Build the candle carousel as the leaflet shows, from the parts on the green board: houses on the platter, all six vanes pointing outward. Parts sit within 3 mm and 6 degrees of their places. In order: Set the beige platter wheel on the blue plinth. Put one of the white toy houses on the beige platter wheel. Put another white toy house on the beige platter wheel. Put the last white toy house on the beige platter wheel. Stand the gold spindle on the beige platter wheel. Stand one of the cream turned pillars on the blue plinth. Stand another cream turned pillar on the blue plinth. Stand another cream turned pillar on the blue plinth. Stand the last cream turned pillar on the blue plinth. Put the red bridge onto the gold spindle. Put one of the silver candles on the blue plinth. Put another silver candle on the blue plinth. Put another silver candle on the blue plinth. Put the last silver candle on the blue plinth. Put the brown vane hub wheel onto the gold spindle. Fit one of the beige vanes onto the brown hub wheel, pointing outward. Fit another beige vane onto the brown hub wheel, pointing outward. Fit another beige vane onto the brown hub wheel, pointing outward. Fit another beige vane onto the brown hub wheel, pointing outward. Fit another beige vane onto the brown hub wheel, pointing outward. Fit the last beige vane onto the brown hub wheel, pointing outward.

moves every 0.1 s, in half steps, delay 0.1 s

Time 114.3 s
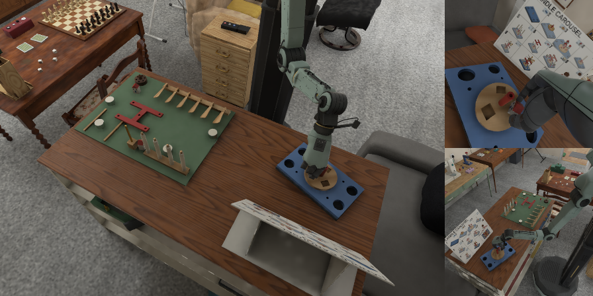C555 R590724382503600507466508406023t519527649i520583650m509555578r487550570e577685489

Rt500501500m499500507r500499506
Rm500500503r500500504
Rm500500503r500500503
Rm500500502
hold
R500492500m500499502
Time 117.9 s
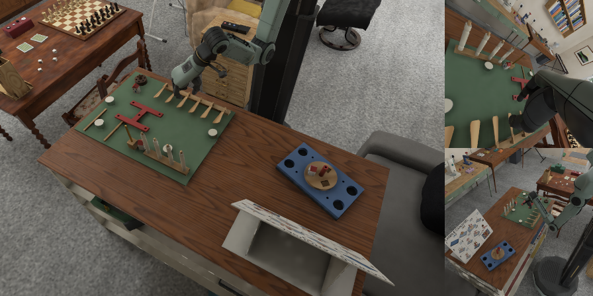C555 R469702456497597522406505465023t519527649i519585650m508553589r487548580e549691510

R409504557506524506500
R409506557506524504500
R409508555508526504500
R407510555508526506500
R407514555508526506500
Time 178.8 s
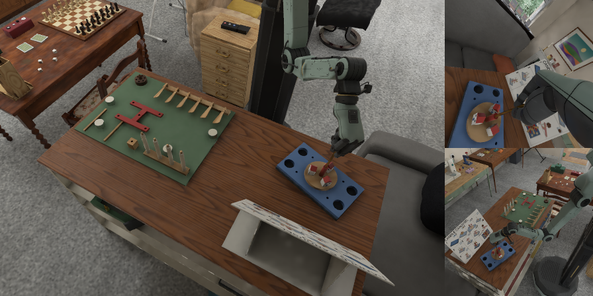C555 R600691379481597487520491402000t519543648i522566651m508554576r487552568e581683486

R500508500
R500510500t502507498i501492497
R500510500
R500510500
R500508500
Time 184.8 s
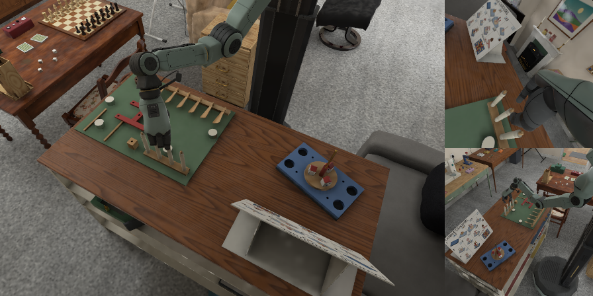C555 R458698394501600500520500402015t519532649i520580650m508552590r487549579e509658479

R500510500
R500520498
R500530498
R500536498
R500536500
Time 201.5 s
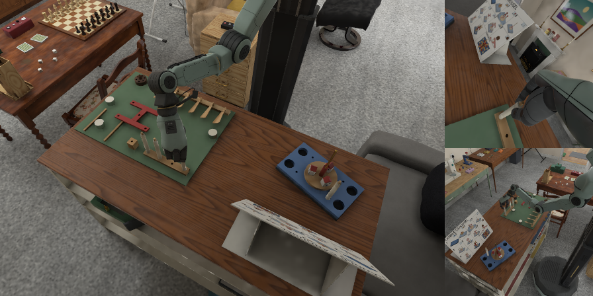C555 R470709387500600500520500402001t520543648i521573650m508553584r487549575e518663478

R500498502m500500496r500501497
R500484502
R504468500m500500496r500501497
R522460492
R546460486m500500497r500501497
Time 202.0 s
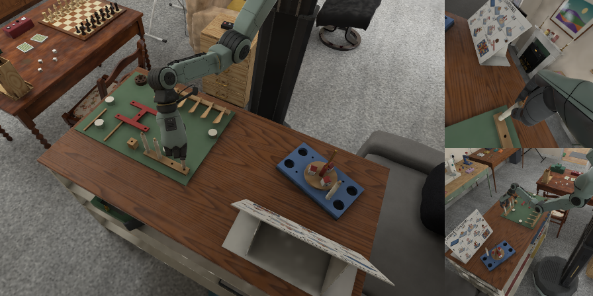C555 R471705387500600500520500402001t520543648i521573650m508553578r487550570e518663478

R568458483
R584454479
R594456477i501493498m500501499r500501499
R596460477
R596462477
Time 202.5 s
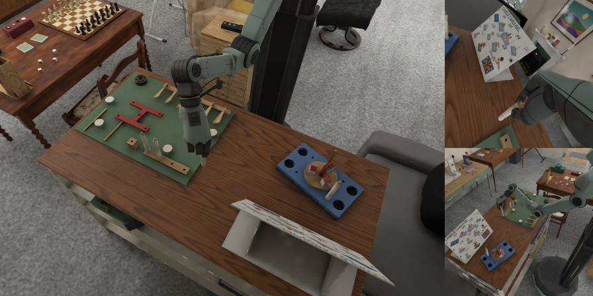C555 R492693382499600500520500402001t520543648i521573650m508554576r487551568e527668476

R596462477
R598464477
R600466479
R600468481
R600468481
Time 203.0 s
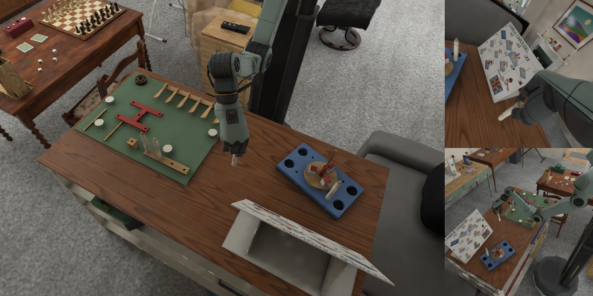C555 R519683376499600500520500402002t520543648i521573650m508554576r487551567e539670472

R600472481
R602474481
R602476483
R602478485
R604480487
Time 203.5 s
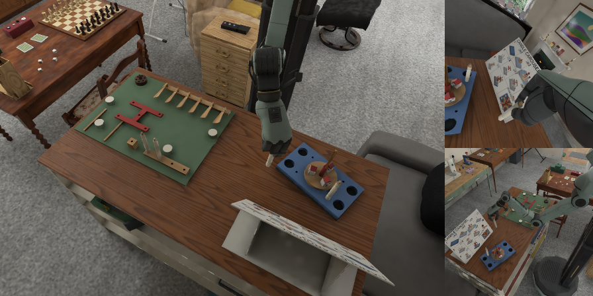C555 R548676371500600500520500402002t520543648i522573650m508554576r487551567e552670467

R606484489
R606490489
R604494491
R606500493
R606504497
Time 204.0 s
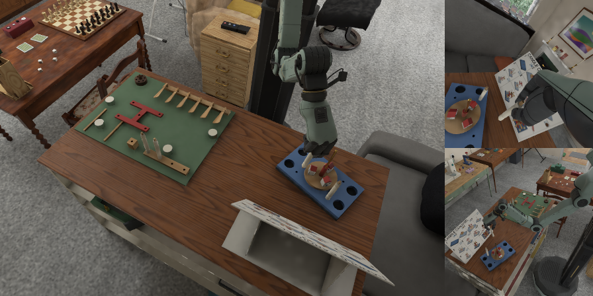C555 R577673369500600500520500402002t520543648i522573650m508554576r487551567e566669464

R606512499
R604522503
R600536507
R594546511
R582558515
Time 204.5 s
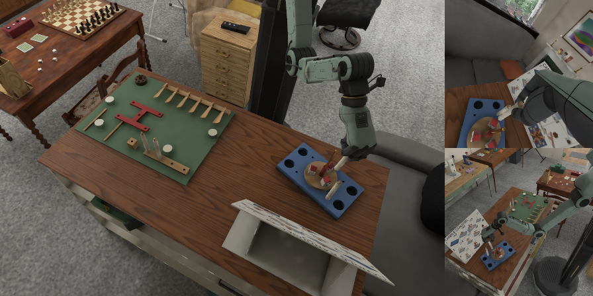C555 R605679369500600500520501402002t520543648i522573650m508554576r487551567e580670466

R570566517
R550570516t501505499
R532566514
R516556510
R506544504t501507498
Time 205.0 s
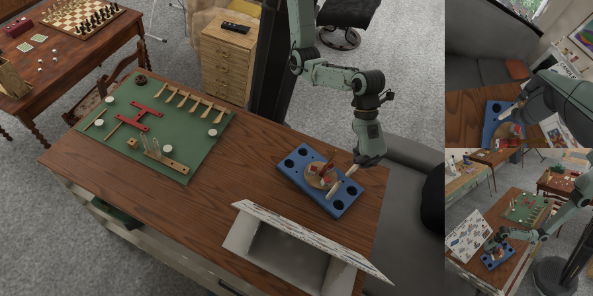C555 R620697373500600500520500402002t520542649i522573650m508554576r487551567e586676475

R502530502
R500522502
hold
R500502500
hold
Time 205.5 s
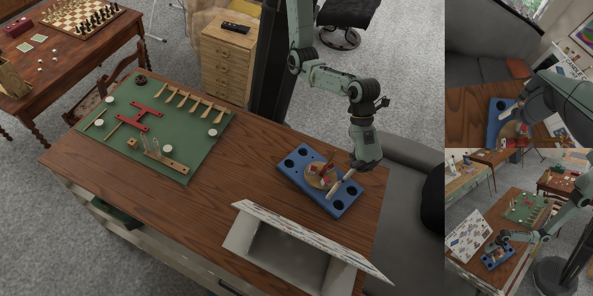C555 R621703374500600500520500402002t520543648i522573650m508554576r487551567e586678478

hold
R498502504494500500500
R498504506490500498500
R498504506492500498500
hold
hold
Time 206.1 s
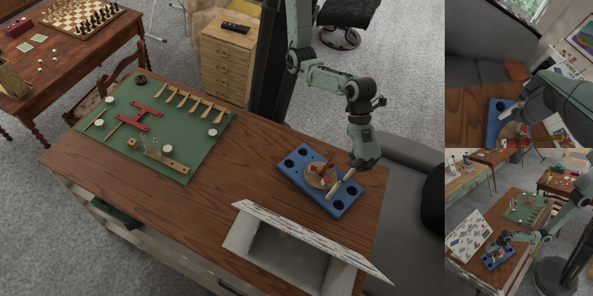C555 R620704374501600495520495402002t520543648i522573650m508554576r487551567e585681482

hold
R500502500
R500502500
R498502500
hold
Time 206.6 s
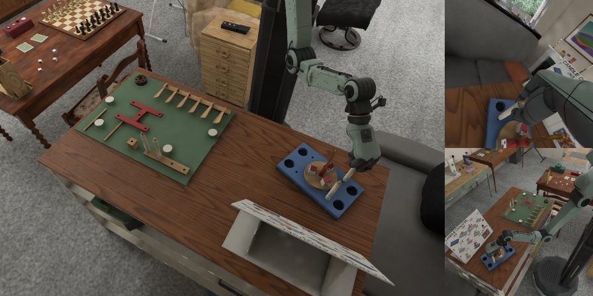C555 R620704374501600495520495402002t520543648i522573650m508554576r487551567e585681482

R500504500
R500508500
R500510502
R500510502
R500512500
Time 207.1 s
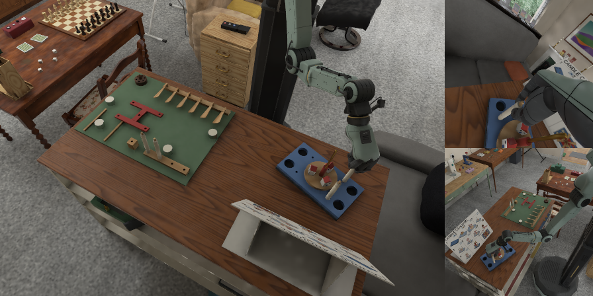C555 R620706374501600495520495402002t520543648i522573650m508554576r487551567e584681482

R500512500
R500508500
hold
hold
Rt501505499i500495499
Rt500502500i500498500
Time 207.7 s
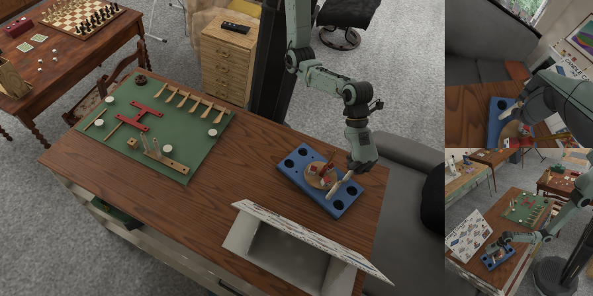C555 R620708374501600495520495402002t520543648i522573650m508554576r487551567e584681483

Rt500499500i500501500
hold
Rt500499500
Rt500499500i500501500
Rt500497500i499503500
Rt500495500i499505500
Rt500494500i499503500m500500502r500499503
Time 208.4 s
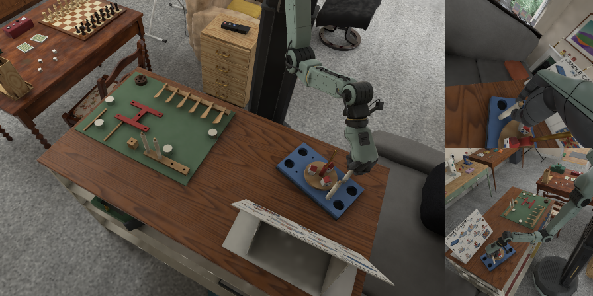C555 R620708374501600495520495402007t520539649i521576650m508554576r487551567e584682483

Ri500501500m500496505r500498507
Rm500500506r500497508
Rm500498507r500498508
Rm499501508r500499505
Rr500500503
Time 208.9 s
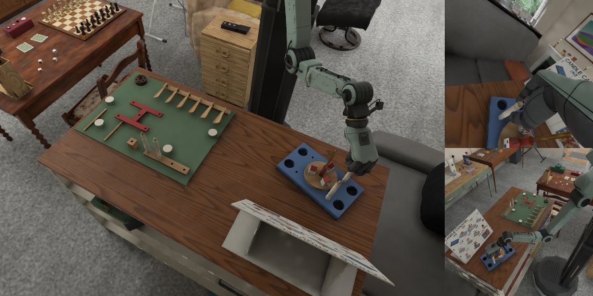C555 R620708374501600495520495402012t520535649i521578650m508552583r487548577e584682483

Rm500501504r500500502
R500498500m500500502
R500484500m500500502
R500466500
R500452500
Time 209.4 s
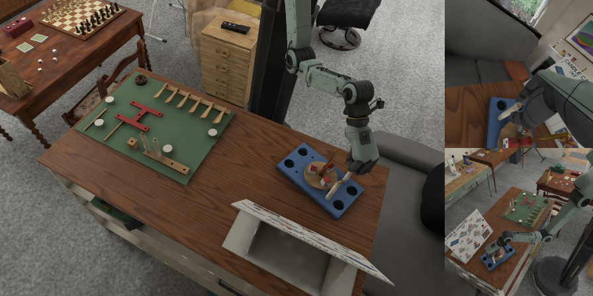C555 R620707374501600495520495402012t520534649i521578650m508552589r487548580e584681483

R498446502t500498500i500501500
R488440504t500497500i499502500
R472436506502502500500
R450434512502506500500
R428434515502508500500
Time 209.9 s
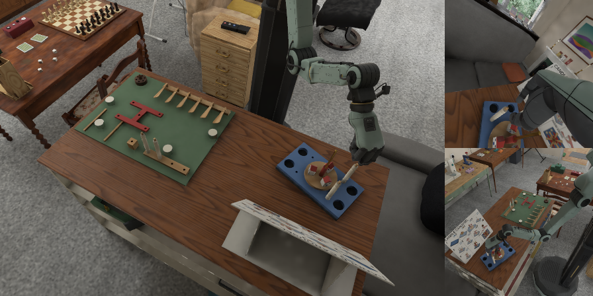C555 R616690375501600495519495402015t519532649i520580650m508552590r487548580e585679478

R412444517502508500500
R402456517504510500500
R396470517504510500500
R394480517504506502500
R392490517504506502500
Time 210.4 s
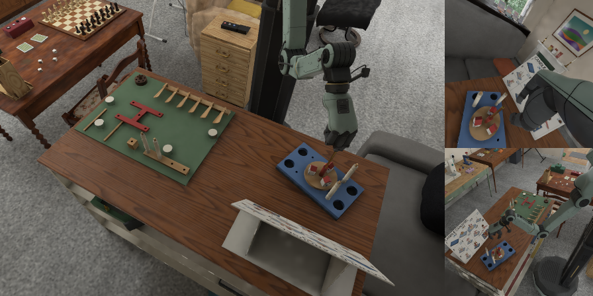C555 R591677380501600496510496401016t519531649i520580650m508552590r487548580e576678476

R390494517502506500500
R390498517502506500500
R392502517502506502500
R392506519502504502500
R394506519502504500500
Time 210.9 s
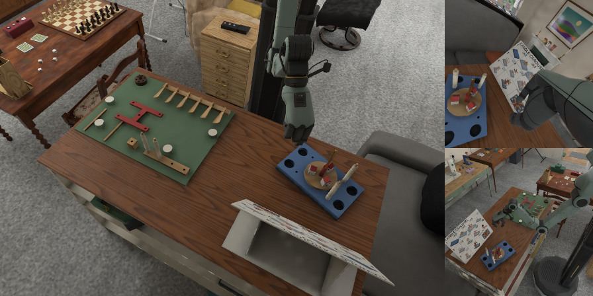C555 R561677385500600498506498400016t519531649i520580650m508552590r487548580e563679477

R394508517502504500500
R392510517500504502500
R392512519500504502500
R394514519502504500500
R394512519
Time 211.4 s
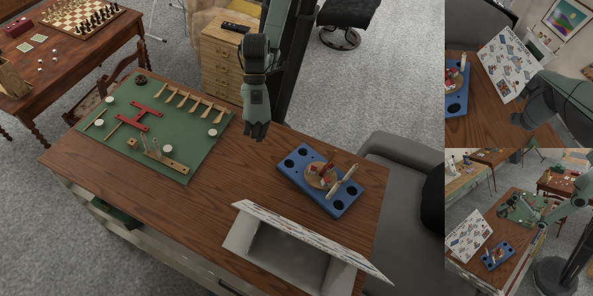C555 R531679390500600498502498400016t519531649i520580650m508552590r487548580e550679481

R394514519500502502500
R394514519500504502500
R394514519
R394514519500504500500
R394516519
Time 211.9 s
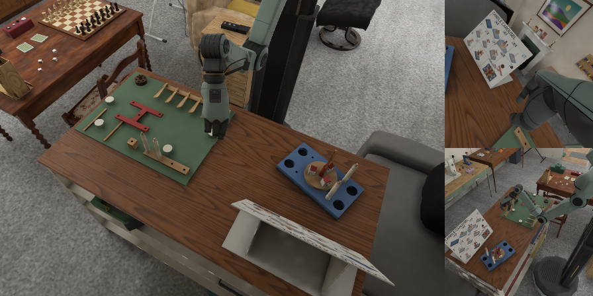C555 R502683395500600499500499400016t519531649i520580650m508552590r487548580e537677483

R394516519500502502500
R396518521500502502500
R396518521500504502500
R396518521
R394518521500504502500
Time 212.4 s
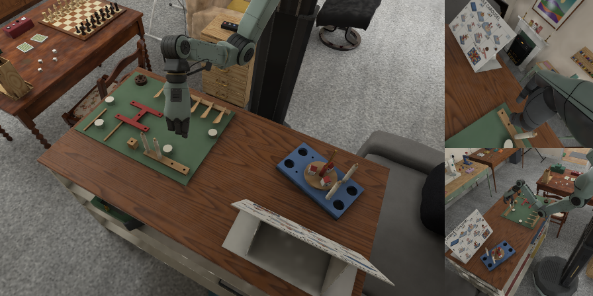C555 R472688400501600500497500400016t519531649i520580650m508552590r487548580e523671485

R396518521
R398518521500504502500
R398518521
R408518519500502502500
R424520515
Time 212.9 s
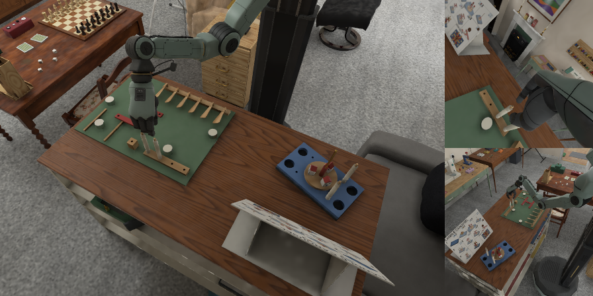C555 R444694406501600500495500400016t519531649i520580650m508552590r487548580e508661486

R448520509500502502500
R470516506
R490508500
hold
hold
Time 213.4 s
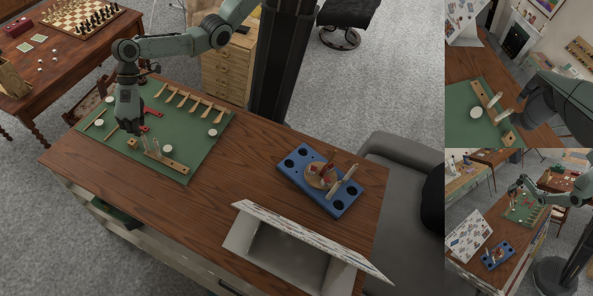C555 R433697408500600500494500400016t519531649i520580650m508552590r487548580e500653486

hold
R500510500
R500522500
R500532498
R500536498
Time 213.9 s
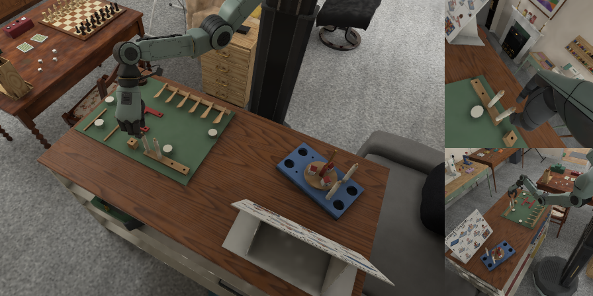C555 R433701408500600500494500400016t519531649i520580650m508552590r487548580e501654486

R502536500
R502532500
R500522500
R500512500
R500506500
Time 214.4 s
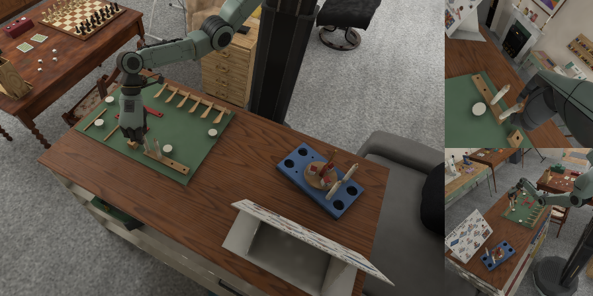C555 R433709407500600500494500400016t519531649i520580650m508552590r487548580e501655486

hold
hold
Rt500503500i500498500
Rt500506500i501495500
Ri501495500
Rt500505500i501494500
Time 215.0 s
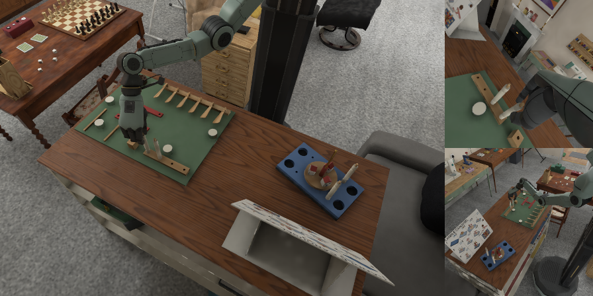C555 R433710407500600500494500400010t520535649i521577650m508552590r487548580e501655486

Rt500504500i500495500
Rt500504500i500495500
Rt500504500i501495500
Rt500502499i500497499
Rt500506498i501494498m500500497r500501498
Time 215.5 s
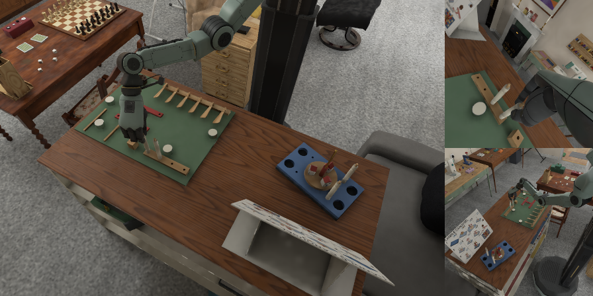C555 R433709407500600500494500400003t520539649i521571651m508552590r487548580e501655486

Rt501508497i501493497m500499496r500500496
hold
Rt501508498i501493498m500500496r500500496
Rm500500496r500500497
Rm500500496r500500497
